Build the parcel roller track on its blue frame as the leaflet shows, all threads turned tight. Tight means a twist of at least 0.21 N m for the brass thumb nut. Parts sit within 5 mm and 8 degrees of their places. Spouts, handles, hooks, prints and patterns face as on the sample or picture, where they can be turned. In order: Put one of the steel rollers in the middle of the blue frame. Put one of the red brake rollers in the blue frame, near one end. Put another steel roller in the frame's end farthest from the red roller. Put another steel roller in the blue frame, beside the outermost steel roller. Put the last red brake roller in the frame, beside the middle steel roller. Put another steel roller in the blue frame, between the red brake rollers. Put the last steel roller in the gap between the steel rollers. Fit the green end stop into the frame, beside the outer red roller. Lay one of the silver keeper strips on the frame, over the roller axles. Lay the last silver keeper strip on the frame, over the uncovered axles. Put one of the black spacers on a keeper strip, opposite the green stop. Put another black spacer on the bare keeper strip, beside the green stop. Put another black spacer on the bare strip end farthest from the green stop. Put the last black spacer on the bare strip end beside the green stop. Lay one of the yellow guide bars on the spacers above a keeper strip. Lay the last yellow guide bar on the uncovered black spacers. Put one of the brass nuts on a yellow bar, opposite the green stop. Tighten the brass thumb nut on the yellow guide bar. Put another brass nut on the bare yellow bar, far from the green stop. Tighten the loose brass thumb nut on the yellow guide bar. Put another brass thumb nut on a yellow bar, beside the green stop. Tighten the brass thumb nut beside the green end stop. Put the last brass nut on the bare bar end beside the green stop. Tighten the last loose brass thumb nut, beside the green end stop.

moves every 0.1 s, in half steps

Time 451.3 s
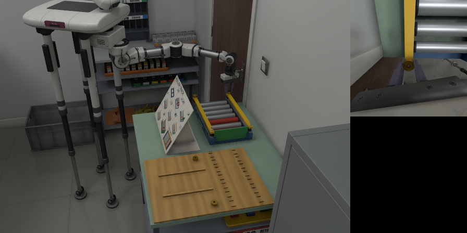C533 R582767737500600500409500458028e498705771

hold
hold
hold
R500500500500474500500
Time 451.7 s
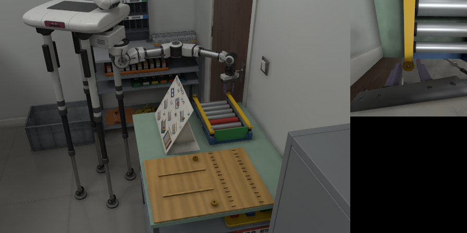C533 R582767737500600500409500459040e498705771

R498500501500432500500
R498500501500400500500e501494502
R500500500500390500500
R502500499500390500500
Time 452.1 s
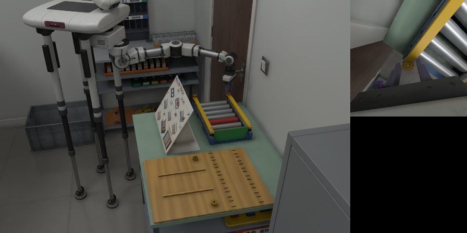C533 R582767737500600500457500410040e498704771

R500500500500390500500
R500500500500390500500e502494499
R500500500500390500500
R500500500500390500500
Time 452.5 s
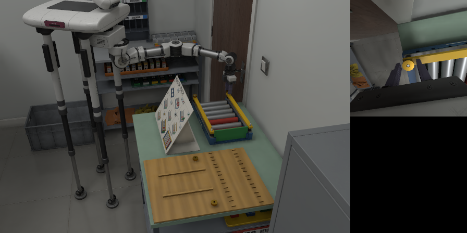C533 R582767737500600501534500406040e498704771

R500502500500390500500e498498501
R500500500500390500500
R500498500500390500500
R498500501498390501500e502492499
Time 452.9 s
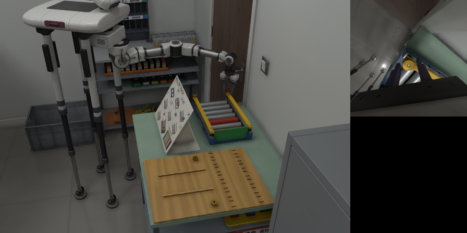C533 R582767737500600501590500457040e498704771

R500500500500390500500
R500498500500390500500
R500500500500390500500
R499502503500418500500
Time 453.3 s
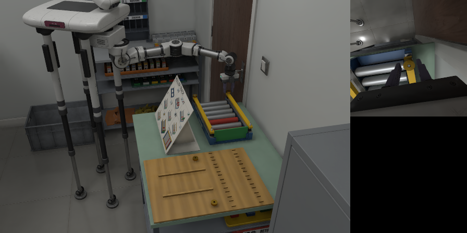C533 R582767737500600501595499532040e498703771

R500500500500460500500
hold
R500500500500498500477
R500500500500500500500e499490498
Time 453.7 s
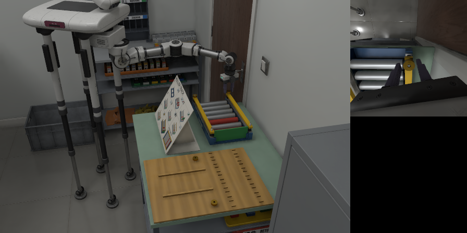C533 R582767737500600501591499541040e498703771

Re501492497
hold
R500500500
hold
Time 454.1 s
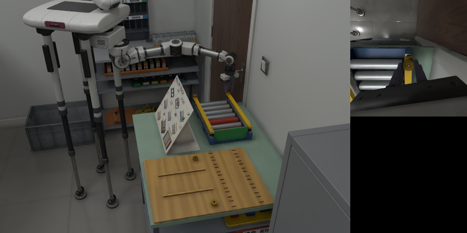C533 R582767737501600501591499541027e498702771

R497502499500500500490
R497502499500528500490
R497502499500570500490
R497502499500600500500
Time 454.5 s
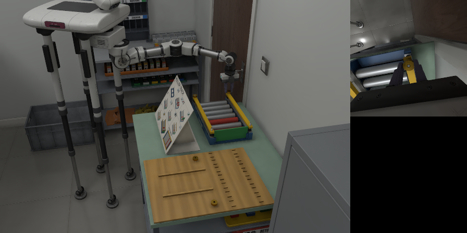C533 R582767737501600501599499512027e498702771

R497502499500610500500e503502501
R497502499500612500500
R499502498500612500500
R499502498500612500500e502506499
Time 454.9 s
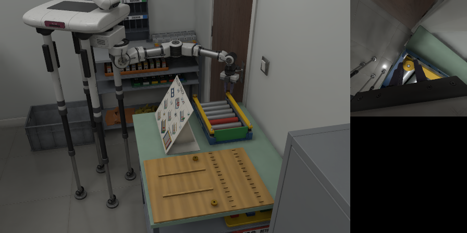C533 R582767737501600501579500438027e498703771

R499502498500612500500
R499502498500612500500e498498501
R499502498500612500500
R499502498500612500500
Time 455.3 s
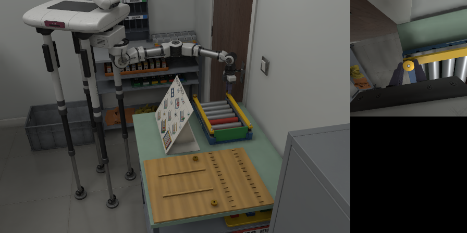C533 R582767737500600500512500401027e498704771

R499502498500612500500
R499502498500612500500e498502501
R499502498500610500500
R498502496500610500500
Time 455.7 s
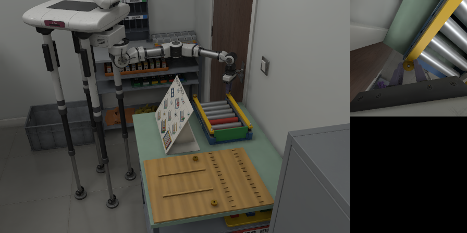C533 R582767737500600500439500421027e498705771

R498502496500612500500
R498502496500586500500
R498502496500542500500
Re499490503
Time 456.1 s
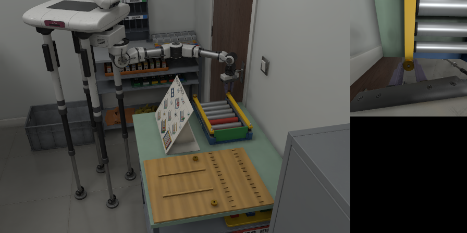C533 R582767737500600501409500458027e498706771

hold
hold
R500500500
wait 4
R499500498500500500513
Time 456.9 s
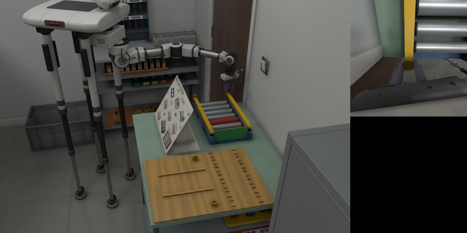C533 R582767737500600501409500458027e498705771

hold
hold
R500500500
R501500502500480500500
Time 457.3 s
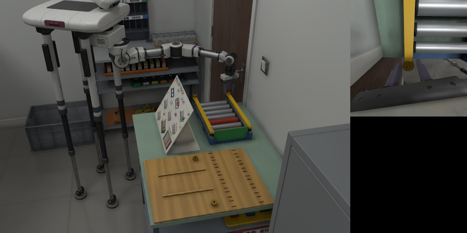C533 R582767737500600501409500458040e498705771

R500500500500440500500
R499502498500406500500
R499502498500392500500
R500500500500390500500
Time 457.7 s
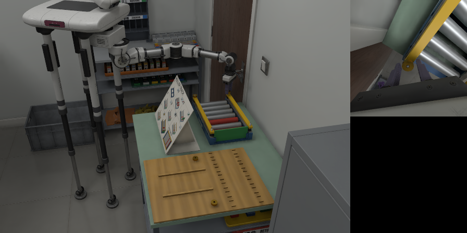C533 R582768737500600500454500411040e498706771

R501500502500390500500
R501500502500390500500
R499500503500390500500
R500500500500390500500
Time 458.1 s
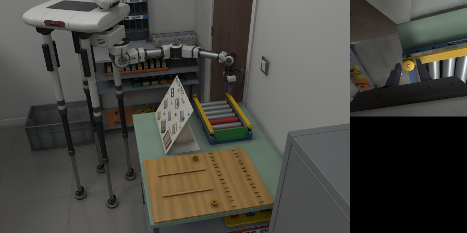C533 R582768737500600501520501402040e498708771

R500500500500390500500
R500500500500390500500
R500500500500390500500
R500500500500390500500
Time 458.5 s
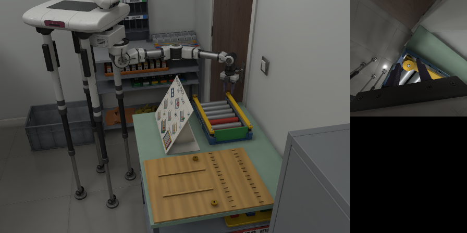C533 R582768737500600501589500454040e498709771

R498502501500390500500
R498500501498390501500e498454501
R500500500500390500500
R502496504500408500500
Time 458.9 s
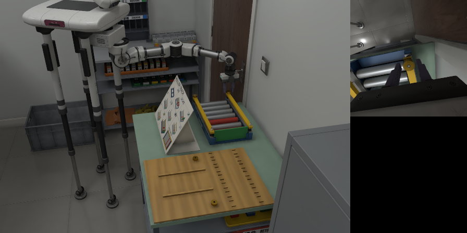C533 R582767737500600501596499529040e498704771

R499502498498450501500
hold
hold
R500500500502500499477
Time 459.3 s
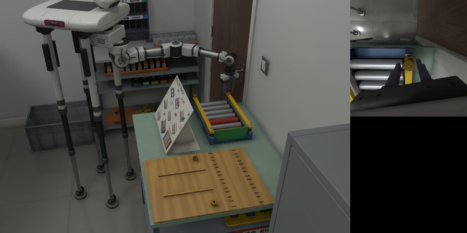C533 R582767737500600500591500542040e498705771

hold
hold
hold
hold
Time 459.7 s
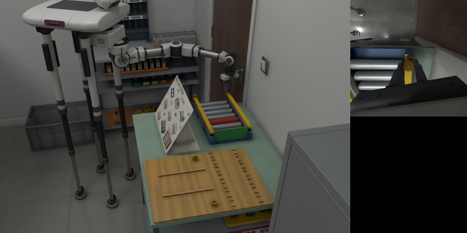C533 R582768737500600501591499542027e498705771

hold
R497498499498520501490
R497500499498562501490e500494500
R499500498500596500500
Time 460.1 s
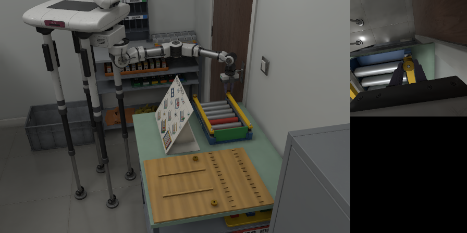C533 R582768737500600501599500516027e498704771

R499500498500608500500
R499500498500610500500
R499500498500612500500e498500501
R499500498500612500500
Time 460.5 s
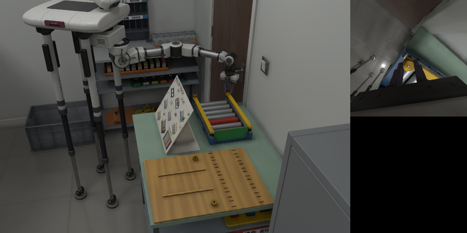C533 R582768737500600501581500441027e498705771

R499500498500612500500
R499500498500610500500
R499500498500610500500
R499500498500610500500
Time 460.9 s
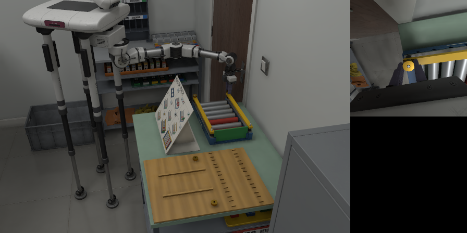C533 R582768737500600501516501401027e498706771

R499500498500612500500
R499500498500612500500
R498500496500610500500
R498500496500610500500
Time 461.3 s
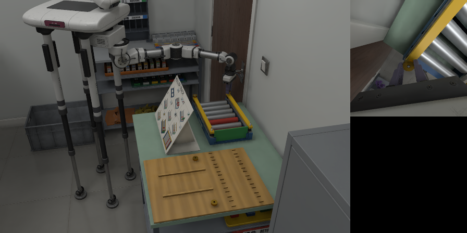C533 R582768737500600501442501419027e498708771

R496500497500612500500
R497500499500592500500
R497500499500550500500
hold
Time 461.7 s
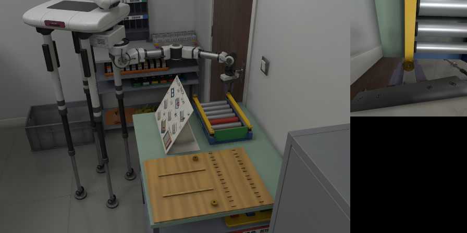C533 R582768737500600501409500458027e498709771

hold
R500500500
hold
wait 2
R500500500500500500513
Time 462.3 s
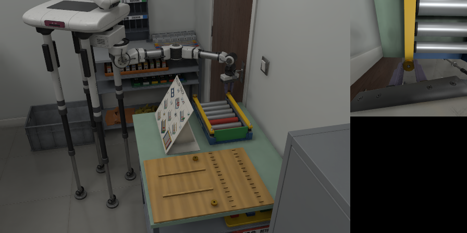C533 R582768737500600501409500458027e498709771

hold
hold
hold
R500500500500498500500
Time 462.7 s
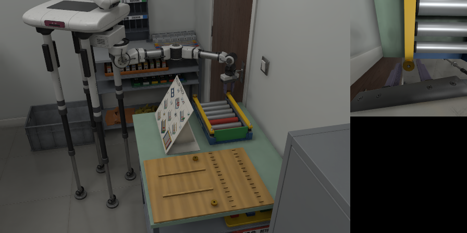C533 R582768737500600501409500458040e498709771

R499500498500468500500
R499500498500426500500
R500500500500400500500
R501500502500392500500e500498500
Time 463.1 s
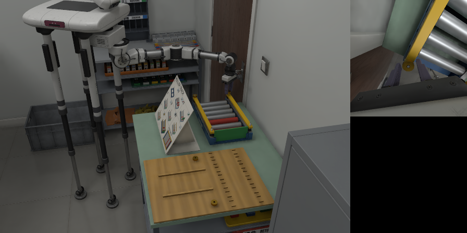C533 R582768737500600501442500418040e498710771

R500498500500390500500
R500498500500390500500
R498502501500390500500e501502502
R501500502500390500500
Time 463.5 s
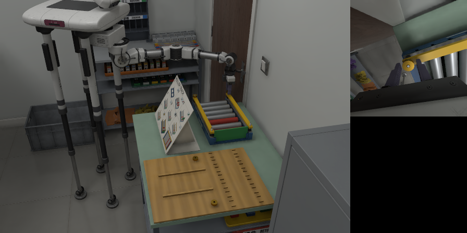C533 R582768737500600501517501401040e498710771

R500500500500390500500
R500500500500390500500e500498500
R500502500500390500500
R501498502500390500500
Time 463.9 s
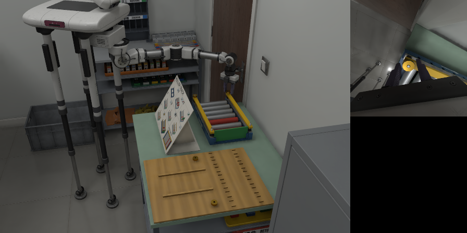C533 R582768737500600501582500442040e498710771

R498498501498390501500e499500503
R498500501500390500500
R500500500500390500500
R499500498500390500500e500502500
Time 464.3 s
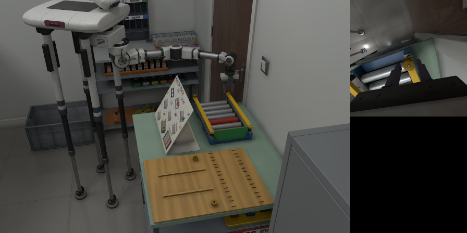C533 R582768737500600501599500517040e498710771

R500500500500420500500
R500500500500462500500
hold
R500500500500500500477
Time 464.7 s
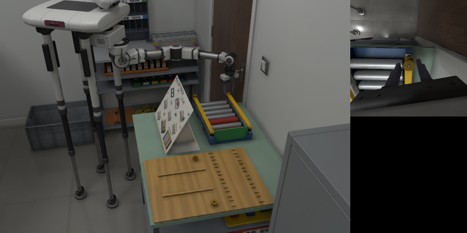C533 R582768737500600501591500542040e498710771

hold
hold
hold
hold
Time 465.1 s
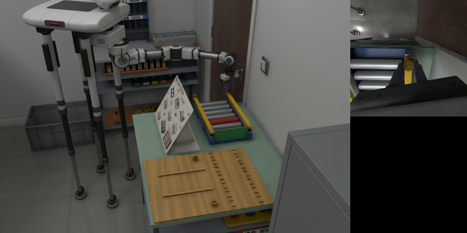C533 R582768737500600501591499542027e498710771

hold
R500500500500502500490
R500500500500532500490
R500500500500574500500
R500500500500602500500e498498501
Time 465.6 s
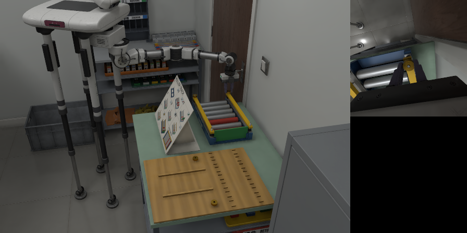C533 R582768737500600501600500510027e498711771

R499500498500608500500
R499500498500610500500e502494499
R499500498500610500500
R499500498500610500500
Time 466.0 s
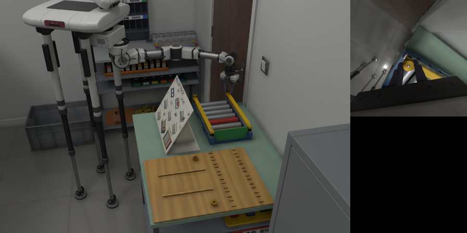C533 R582768737500600501583500445027e498710771

R499502498500610500500e498498501
R499502498500610500500
R499502498500610500500
R499502498500612500500e497496504
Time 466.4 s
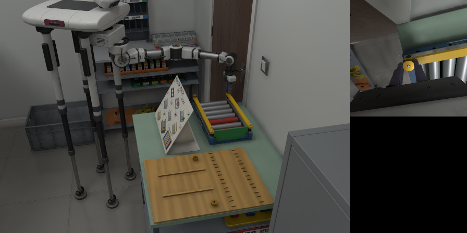C533 R582768737500600501511501401027e498710771

R499502498500612500500
R499502498500610500500
R499502498500610500500
R499502498500610500500e498496501
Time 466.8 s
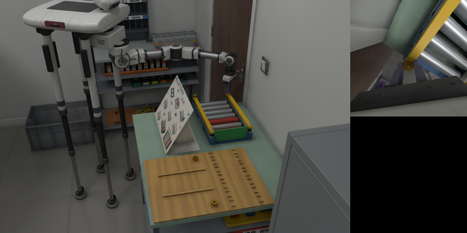C533 R582768737500600501437501422027e498710771

R499502498500610500500
R499502498500580500500
R499502498500538500500
hold
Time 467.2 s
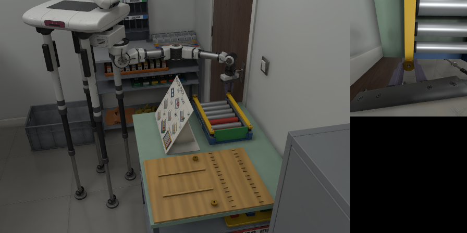C533 R582768737500600501409500459027e498709771

hold
R499502498500498500513
hold
hold
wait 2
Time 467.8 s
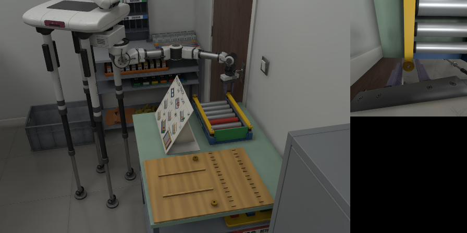C533 R582768737500600501409500458040e498710771

hold
hold
R500498500500468500500
R500498500500426500500e500496500
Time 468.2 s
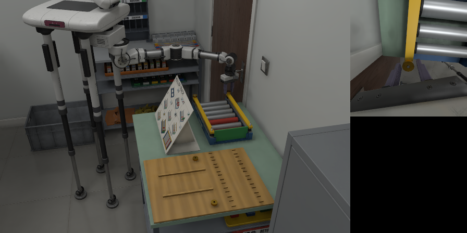C533 R582768737500600501416500445040e498710771

R500500500500398500500
R501500502500392500500
R500502500500390500500e499502503
R500500500500390500500
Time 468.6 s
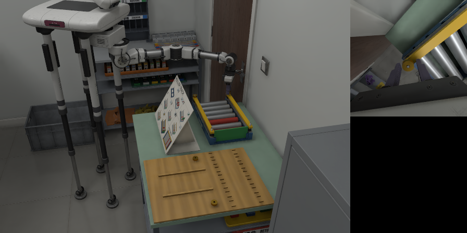C533 R582768737500600501478501402040e498710771

R501498502500390500500
R500496500500390500500e498496501
R498502501500390500500
R500502500500390500500
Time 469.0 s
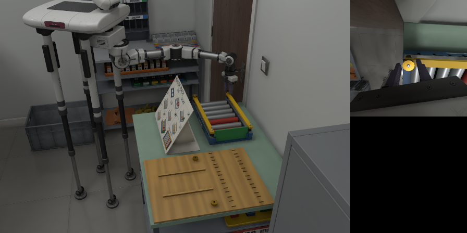C533 R582768737500600501554501416040e498710771

R500500500498390501500
R500500500498390501500e498498501
R501500502500390500500
R500500500500390500500
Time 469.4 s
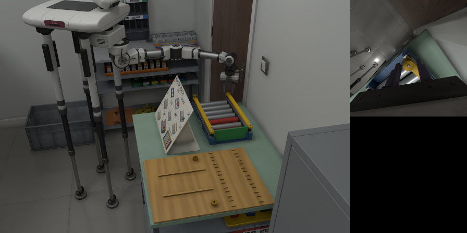C533 R582768737500600500595500469040e498710771

R497502499500390500500
R500500500500390500500e499498503
R500500500500420500500
R500498500500464500500
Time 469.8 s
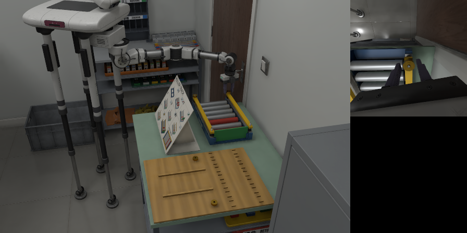C533 R582768737500600501591500541040e498710771

R500500500500492500500
R501500502500500500477
hold
hold
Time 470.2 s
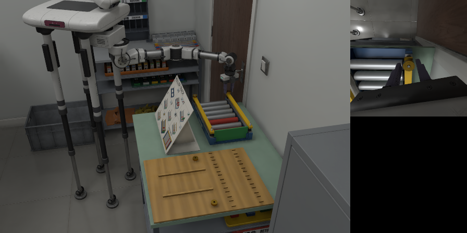C533 R582768737500600500591500542030e498710771

hold
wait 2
R499500498500502500490
R499500498500530500500
R499500498500572500500
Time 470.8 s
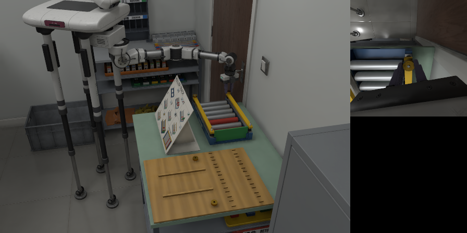C533 R582768737500600501594500535027e498710771

R500500500500602500500
R499500498500610500500e500492500
R499500498500610500500
R499500498500610500500
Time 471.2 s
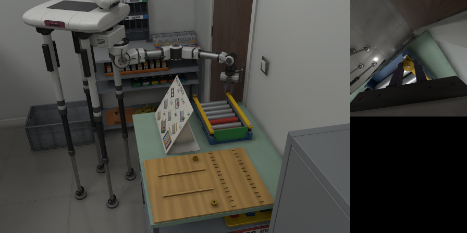C533 R582768737500600500596500472027e498710771

R499500498500612500500
R499500498500610500500e498496501
R499500498500610500500
R499500498500610500500
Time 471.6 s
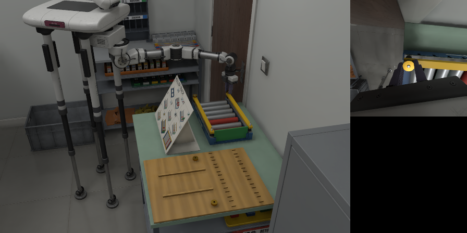C533 R582768737500600501539501408027e498710771

R499500498499610498500e498498505
R499500498499610498500
R499500498500610500500
R499500498500610500500e498498501
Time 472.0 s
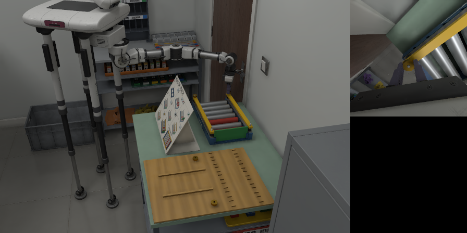C533 R582768737500600501463501407027e498710771

R499500498500610500500
R499500498500610500500
R499500498500580500500
R499500498500538500500
